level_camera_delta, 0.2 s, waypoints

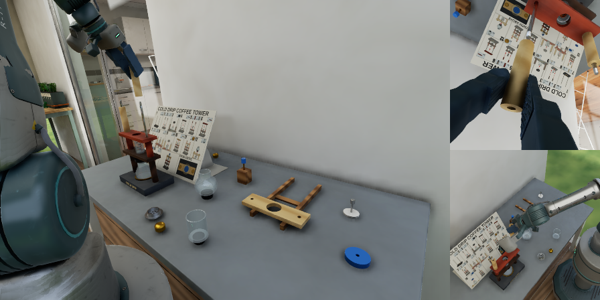R -306 -3 798, 30 81 50, -86 0 51, 21. Base. Camera 423, -3 34 94, 100 7 0

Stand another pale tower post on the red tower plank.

R500505498500500500493 B500500500
